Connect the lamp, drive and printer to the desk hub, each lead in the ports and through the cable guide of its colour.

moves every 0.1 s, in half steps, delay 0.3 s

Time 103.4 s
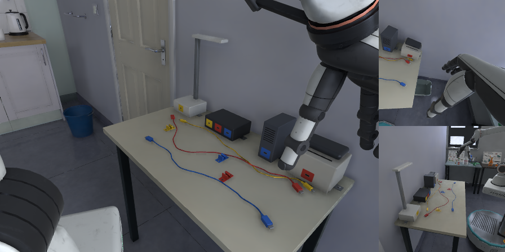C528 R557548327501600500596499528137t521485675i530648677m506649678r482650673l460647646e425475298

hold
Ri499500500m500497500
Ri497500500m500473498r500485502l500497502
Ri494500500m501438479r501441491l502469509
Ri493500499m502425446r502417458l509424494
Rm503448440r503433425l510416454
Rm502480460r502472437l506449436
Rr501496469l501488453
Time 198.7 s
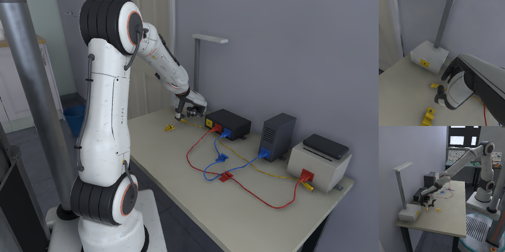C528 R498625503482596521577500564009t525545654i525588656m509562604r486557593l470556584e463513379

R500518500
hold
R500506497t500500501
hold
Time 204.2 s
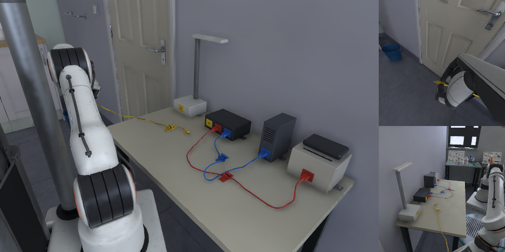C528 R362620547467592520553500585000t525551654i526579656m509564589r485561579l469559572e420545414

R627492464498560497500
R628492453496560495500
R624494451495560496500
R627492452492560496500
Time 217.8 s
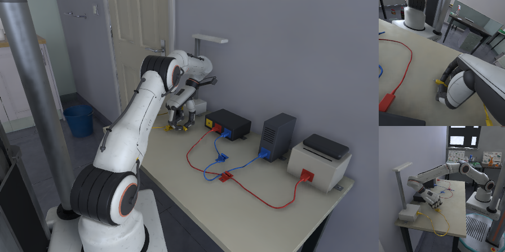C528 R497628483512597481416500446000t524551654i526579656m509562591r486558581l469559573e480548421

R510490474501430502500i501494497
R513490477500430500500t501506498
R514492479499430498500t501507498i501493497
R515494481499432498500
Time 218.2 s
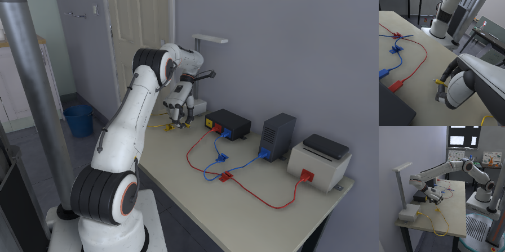C528 R499623479516598491449500414000t524551654i526579656m509564589r486561580l469560572e473540417

R516496482499432498500t502508497i502492496m500500499
R516498485499432496500
R517498486499430496500
R517498489499434496500
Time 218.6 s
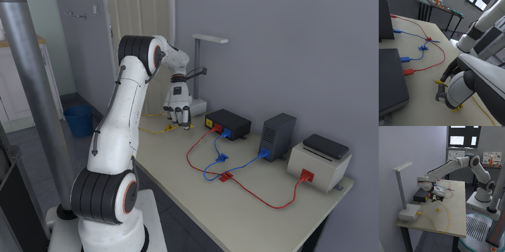C528 R502622476519598500492501400000t524551654i526579656m509564589r486561579l469560572e467532412

R517500489500440497500
R514502492500454497500
R509500495500468497500
R505498496500482497500
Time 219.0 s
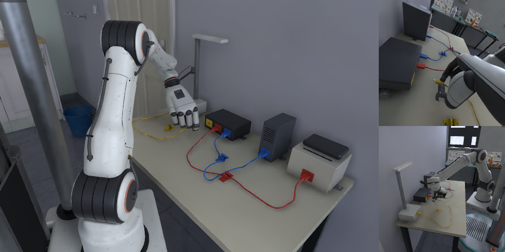C528 R506622474518598510547501411000t524551654i527579656m509564589r486561579l469560572e461521398

hold
Rt501506498i500493497
R500498500t501504499i500496498
Rt501503499i500497499m500500501l500500501
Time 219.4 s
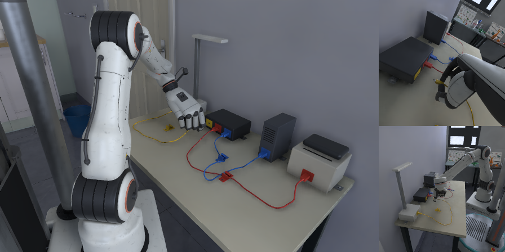C528 R508622473517598514564500423000t524551654i527579656m509564589r486561579l469560572e460518393

Rm500499502r500500501
Rl501499502
Ri501496498
hold
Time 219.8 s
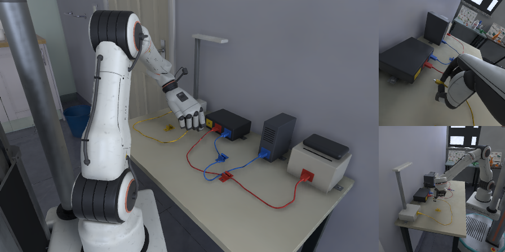C528 R508622473517598514564500423000t525551654i526580657m509564589r486561580l469560572e460518393

R503500500t501506498i501494497m500500501r499499500
R509502505496500498500t501507497i501493496m500501500r499500500
R518504514491500495500m500501499r500500499l500501499
R528508523485500494500t501508497i501492496
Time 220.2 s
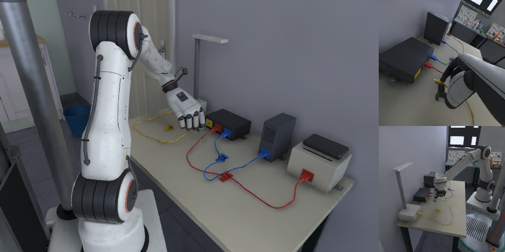C528 R508622473517598514564500423000t525551654i526580657m509563590r486561581l469559574e460518393

R536508530485500494500m500500499
R538506529489500496500t502509497i502491496
R533502523495500496500t502511496i502489495r499501499
R521500514t502512495i502488494
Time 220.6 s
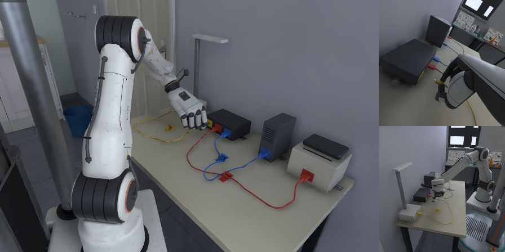C528 R513624477520598506564491423000t524551654i526579657m509564590r486561580l469559573e462524403

R512498509t502514493i502486492
R508498507t502510496i502490495m500500499l500500499
R506498505t502507497i502493496r500500499
Rt502508497i502492496
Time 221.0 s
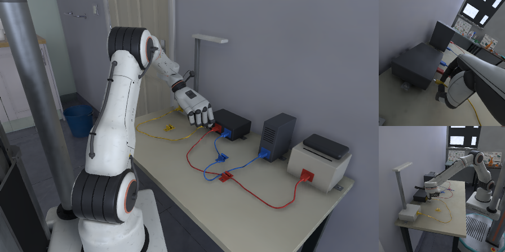C528 R519624481522598502563487424000t524551654i526579657m509564589r485561580l469560572e464528407

Rt503510496i502490495l501500500
Rt503511495i502488494
Rt503513494i502487493
Rt503515493i502485491
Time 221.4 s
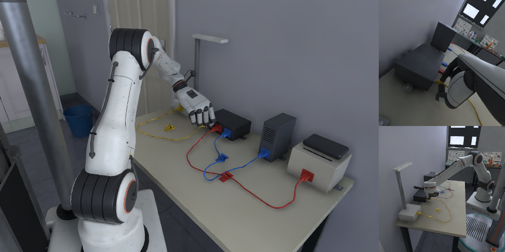C528 R520624482522597502563487424000t524551654i527579657m509564588r485561579l468560572e465529408

Rt503516492i502484491
hold
R503500500
R504500502500502500500
R504500505
R504500505500502500500
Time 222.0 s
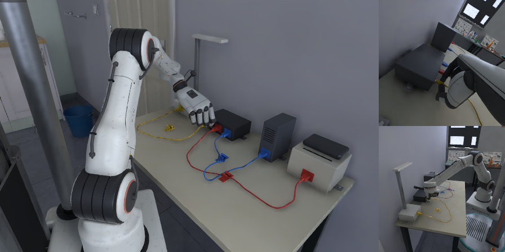C528 R520624482522597502563487424000t524551654i526579657m509564588r485561579l468560572e465529408

R506500505
R508500507500502500500
R506500505
R506500505
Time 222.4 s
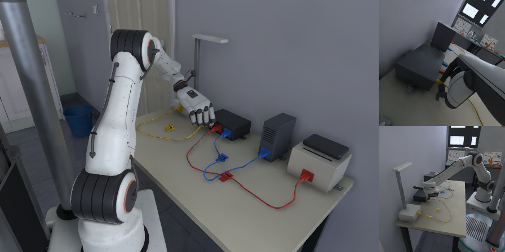C528 R521624483523597502562487423000t524551654i526579657m509564588r485561579l468560572e465530409

R509500505
hold
hold
R505498504500500500500t503508497i502492496
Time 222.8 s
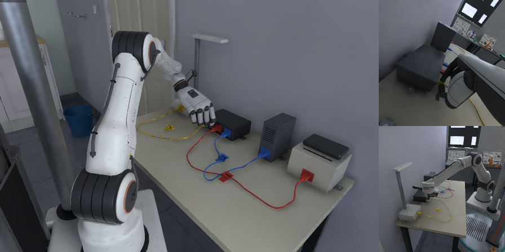C528 R521625484523597501561487422000t524552654i526579657m509564588r485561579l468560572e465531410

R501498502t501500500i500499500
R498496501t500499500i500501500
R497496500t500498500i500501500
Rt500498499i500501499
R498498497t500497500i500502499
